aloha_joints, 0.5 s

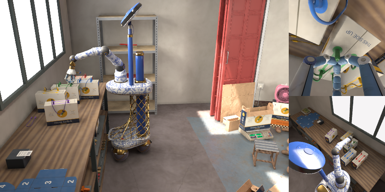R joints -62 44 -54 81 43 60 -87, 570 290 211, 21 13 -97, -1 99 13, 0, tips 0 -8 133, 8 6 133, -6 4 130. Torso joints 573. Base. Camera -55 2855 1039, -5 -93 -36, -100 6 -1
[-1.082, 0.767, -0.939, 1.415, 0.750, 1.052, -1.521, 0.00, 0.000, -0.008, 0.133, 0.008, 0.006, 0.133, -0.006, 0.004, 0.130, 0.573, 0.000, 0.000, 0.000]

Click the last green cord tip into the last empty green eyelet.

[-1.083, 0.791, -0.937, 1.433, 0.778, 1.027, -1.540, 0.02, 0.000, 0.005, 0.123, -0.011, -0.007, 0.117, 0.008, -0.004, 0.119, 0.571, 0.000, 0.000, 0.000]
